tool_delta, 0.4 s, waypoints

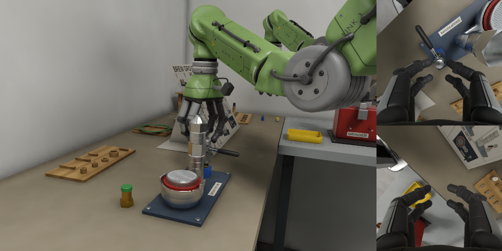R 318 117 1137, 0 100 0, -47 0 88, 31, tips 18 -23 146, 18 24 147, -18 24 147, -18 -24 147. L 40 184 689, 0 100 0, -82 0 -57, 27, tips 18 21 147, 18 -22 147, -18 -21 146, -18 21 147. Base. Camera 287, 1 22 97, 100 -3 0

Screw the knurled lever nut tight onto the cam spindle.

R500500500500500500501t500500500i500500500m500500500r500500500 L500501499500500493496t500497500i500503500m500502500r500497500 B500500500
